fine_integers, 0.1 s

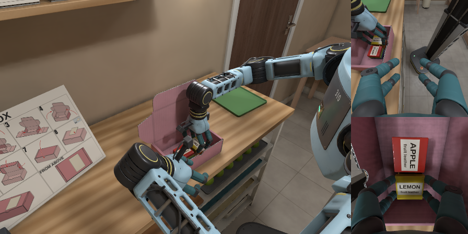R 471 -24 45, -1 -1 -100, 87 -49 0, 53, tips 19 -33 131, 19 35 131, -19 35 131, -19 -34 131. L 409 215 166, -33 -63 -70, -89 46 0, 40, tips 19 28 131, 19 -28 131, -19 -28 131, -19 28 131. Base. Camera 309 592 659, 30 -73 -61, -93 -38 1
47072,-2394,4548,27121,15808,-188,5258,1853,-3340,13054,1857,3538,13072,-1857,3482,13075,-1857,-3406,13090,40885,21495,16562,12496,-20645,5267,3951,1872,2779,13107,1857,-2792,13104,-1857,-2808,13114,-1857,2798,13114,0,0,0

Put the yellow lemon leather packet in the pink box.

47106,-2560,2889,27126,15799,-67,3795,1853,-2211,12894,1857,1758,12790,-1857,1695,12772,-1857,-1765,12812,40882,21528,16553,12499,-20641,5263,3989,1872,2782,13111,1857,-2840,13138,-1857,-2841,13120,-1857,2841,13103,10,15,2
